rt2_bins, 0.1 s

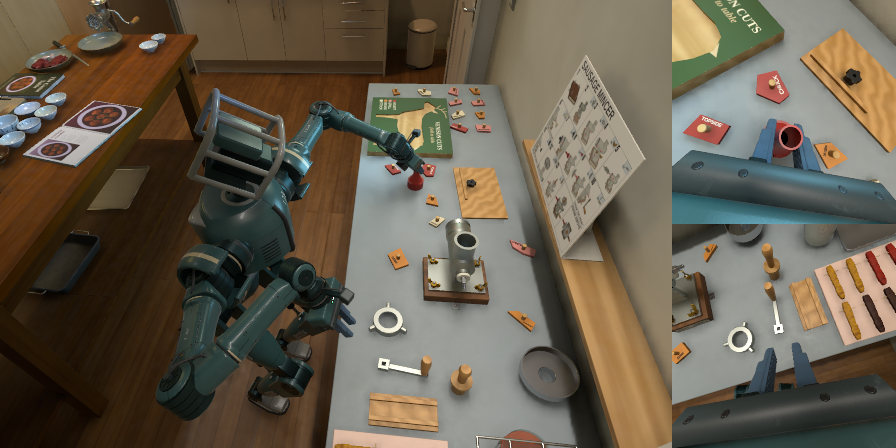R 407 -214 227, 49 7 -87, 14 -99 0, 23. L 405 574 81, 34 48 -81, 81 -58 0, 21. Base. Camera 597 -687 1118, -27 63 -73, 94 35 -5

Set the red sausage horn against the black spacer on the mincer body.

0 128 128 128 128 128 128 202 128 127 137 128 128 128 229 128 128 128
